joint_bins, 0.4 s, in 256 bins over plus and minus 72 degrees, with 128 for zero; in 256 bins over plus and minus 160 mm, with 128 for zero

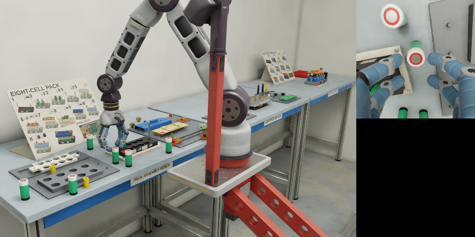R joints -26 27 123 0 30 -54, 668 200 931, 0 0 -100, 17 99 0, 34, tips 18 -25 147, 18 25 147, -18 25 146, -18 -25 146. Torso joints 450. Base. Camera -374 989 1430, 64 -72 -29, -74 -67 1

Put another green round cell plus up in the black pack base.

128 129 128 128 127 128 14 128 134 128 128 121 128 128 121 128 128 135 128 128 128 128 128
